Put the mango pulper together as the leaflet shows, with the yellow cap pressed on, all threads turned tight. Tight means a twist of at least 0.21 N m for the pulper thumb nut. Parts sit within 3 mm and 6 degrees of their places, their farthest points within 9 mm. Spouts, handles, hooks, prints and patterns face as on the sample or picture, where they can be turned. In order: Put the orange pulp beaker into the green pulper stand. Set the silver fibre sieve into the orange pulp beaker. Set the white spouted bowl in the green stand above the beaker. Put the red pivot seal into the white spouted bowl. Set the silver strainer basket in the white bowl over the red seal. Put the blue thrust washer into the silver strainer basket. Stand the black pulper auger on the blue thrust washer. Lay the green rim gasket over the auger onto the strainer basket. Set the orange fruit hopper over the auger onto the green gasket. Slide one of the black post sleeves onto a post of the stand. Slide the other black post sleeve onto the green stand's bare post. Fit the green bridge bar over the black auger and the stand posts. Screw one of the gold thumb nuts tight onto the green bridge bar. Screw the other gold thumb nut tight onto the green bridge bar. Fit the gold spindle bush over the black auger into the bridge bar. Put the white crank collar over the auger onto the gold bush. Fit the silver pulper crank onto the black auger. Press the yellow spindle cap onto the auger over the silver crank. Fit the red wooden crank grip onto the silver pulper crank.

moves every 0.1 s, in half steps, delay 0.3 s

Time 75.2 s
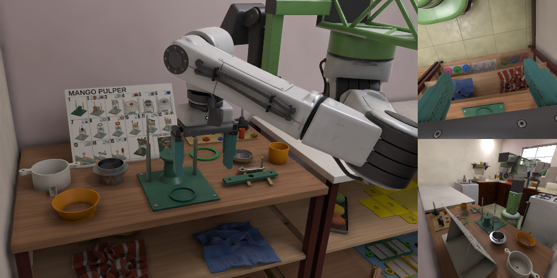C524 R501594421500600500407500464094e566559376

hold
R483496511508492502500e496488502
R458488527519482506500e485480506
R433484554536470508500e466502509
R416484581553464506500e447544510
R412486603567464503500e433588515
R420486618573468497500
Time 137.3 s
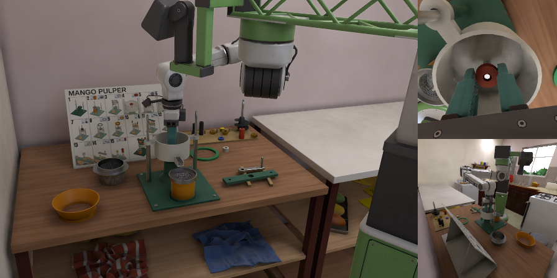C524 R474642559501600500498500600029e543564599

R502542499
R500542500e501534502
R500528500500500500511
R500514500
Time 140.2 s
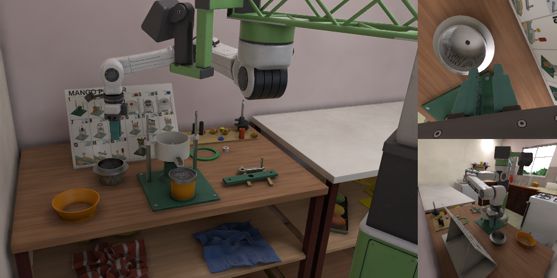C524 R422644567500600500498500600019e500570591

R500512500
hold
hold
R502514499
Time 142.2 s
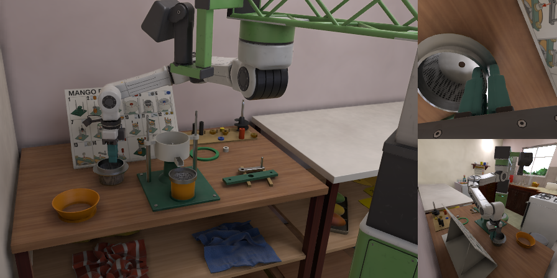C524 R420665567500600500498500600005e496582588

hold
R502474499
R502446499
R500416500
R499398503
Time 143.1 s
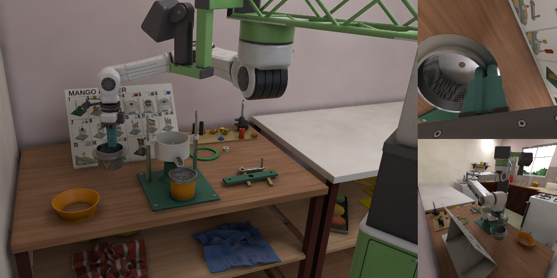C524 R420647567500600500498500600004e498573590

R512386501
R523390501e525446505
R544398506e542454511
R565410506e560454515
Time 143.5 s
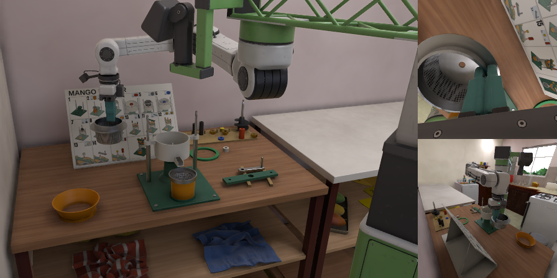C524 R421623567500600500498500600004e499559590

R583426510
R595440508
R604458508
R610472507
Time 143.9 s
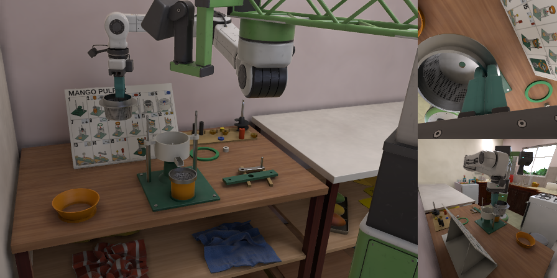C524 R431602568500600500498500600004e508548592

R612490506
R611510504
R598534502
R580556501
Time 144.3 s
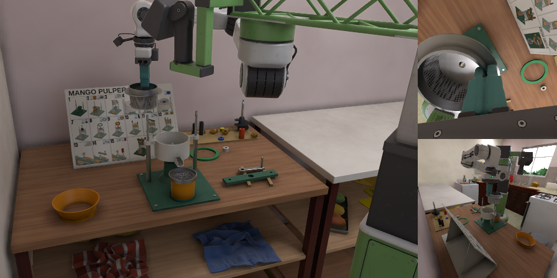C524 R453594570500600501498499600004e529542595

R550576500
R525586500
R509590500
R502588499
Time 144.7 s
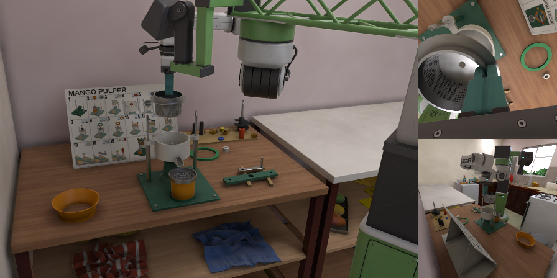C524 R472603570500600500498500600004e549546596

R499574498
R501554497
R502528499
hold
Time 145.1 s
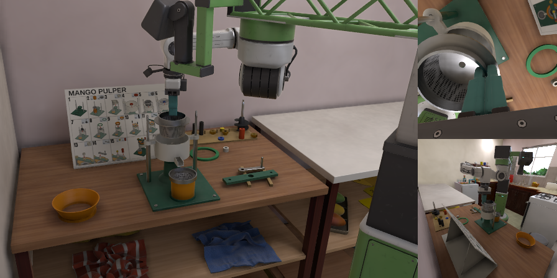C524 R474622570500600500498500600004e551556598

hold
hold
hold
R500502500
R500506500
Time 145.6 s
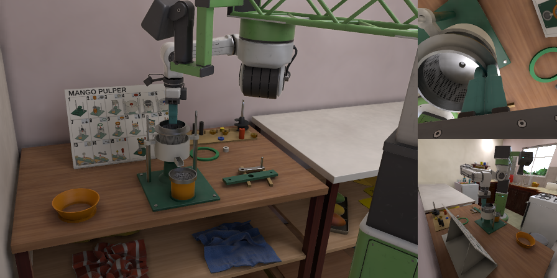C524 R474627570500600500498500600004e551560598

R500510500
R500510500
R500506500
R500502500
hold
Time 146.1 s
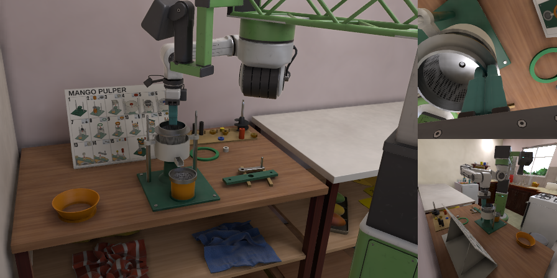C524 R474628570500600500498500600004e551561598

hold
R500514500
R500528500
R500530500
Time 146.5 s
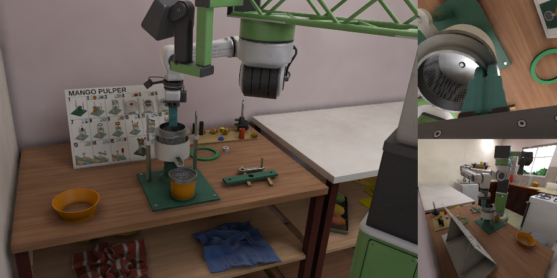C524 R474629570500600500498500600004e551562598

R500520500500500500510
R500510500500500500509
hold
hold
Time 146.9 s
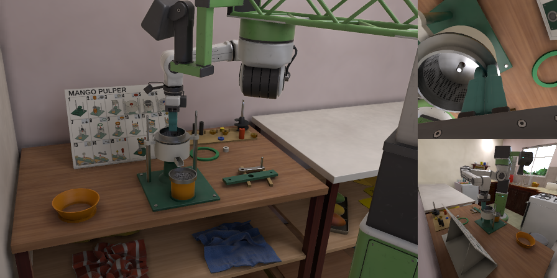C524 R474635570500600500498500600004e550564598

hold
hold
hold
hold
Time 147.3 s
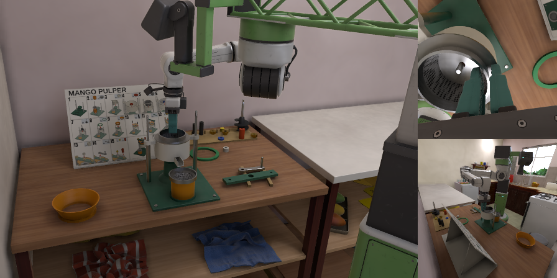C524 R474635571500600500498500600013e550565598

R500476500
R506458506500500500503
R520464533
R536486563500500500506
R546510582e565512486
R550526589500500500509
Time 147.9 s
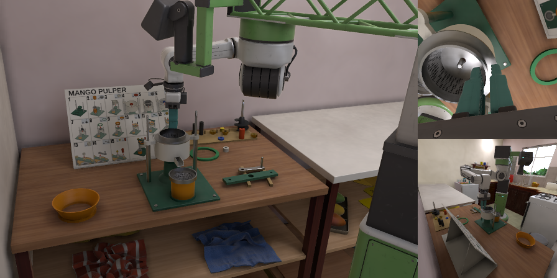C524 R474630572500600500498500600013e551562598

R551534591
R551534591500500500503
R553536590
R553538590500500500503
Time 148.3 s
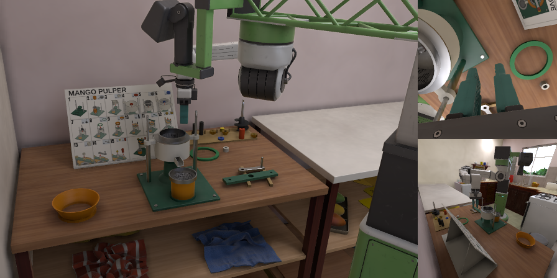C524 R484633589500600500498500600022e564564596

R553536590
R553536590502500499503
R553536590
R553536590500500500504
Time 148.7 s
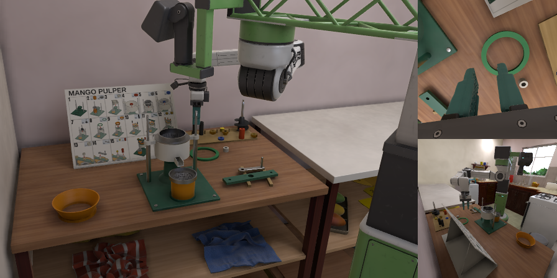C524 R496641610500600499498501600028e575569592

R553534590
R552534588502500499503
R552536588503500501500
R552538588
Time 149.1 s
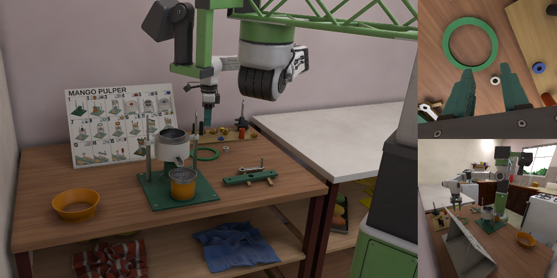C524 R506648627500600499498501600035e578572591

R546546578
R536554563
R522556536
R508548516502500499503
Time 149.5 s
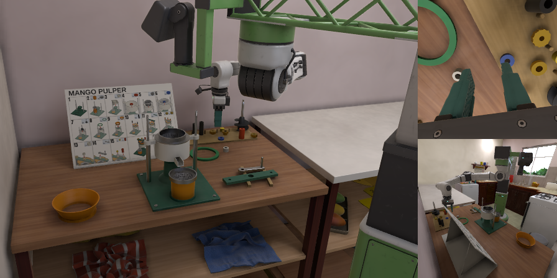C524 R517656645500600499498501600038e576577591

R502528504
hold
hold
R497498499
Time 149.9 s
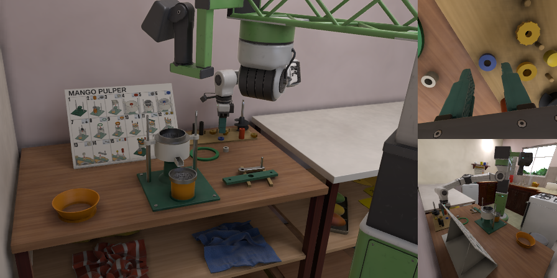C524 R521667652500600500498500600038e572584591

hold
hold
hold
R500514500
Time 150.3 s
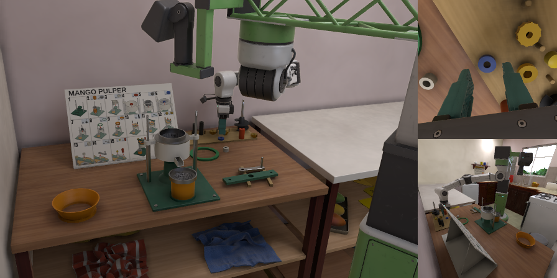C524 R521667652500600500498500600041e572585591

R500530500
R500536500
R500530500
R502524499
R502516499
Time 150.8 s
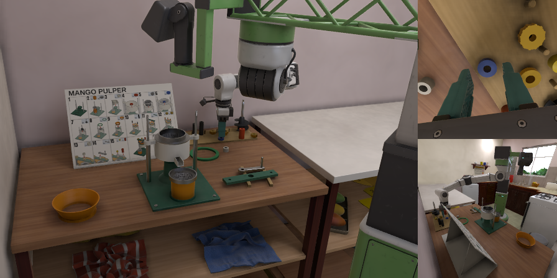C524 R521671652500600500498500600041e571586591

R500508500
hold
hold
R500498500500500500460
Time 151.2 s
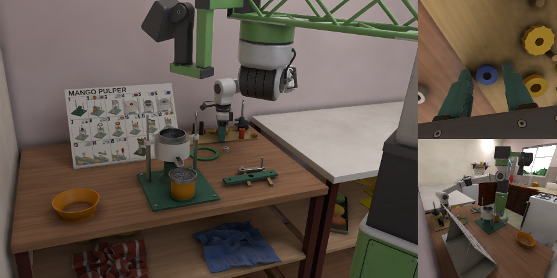C524 R521676652500600500498500600041e570589591

hold
hold
hold
hold
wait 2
